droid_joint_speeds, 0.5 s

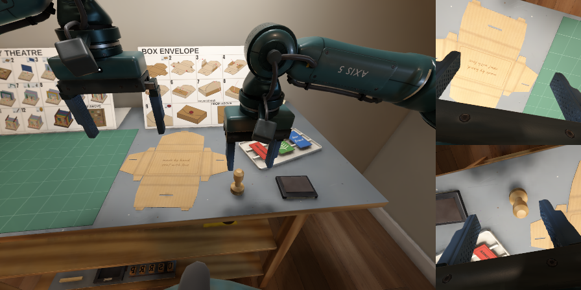R joints 103 35 -81 114 -73 100 -99, 370 -104 121, 0 0 -100, 0 100 0, 73. L joints 115 35 -83 102 -65 106 -108, 397 127 204, 0 0 -100, 0 100 0, 110. Torso joints 252. Base. Head -6 38. Camera 115 -9 373, 78 -8 -62, -10 -99 0

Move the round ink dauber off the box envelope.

[-0.05, -0.10, -0.05, -0.11, -0.09, -0.04, -0.02, 0.54, 0.00, 0.00, 0.00, 0.00, 0.00, 0.00, 0.00, 0.00, 0.000, 0.000, 0.000, 0.000, 0.00, 0.00]
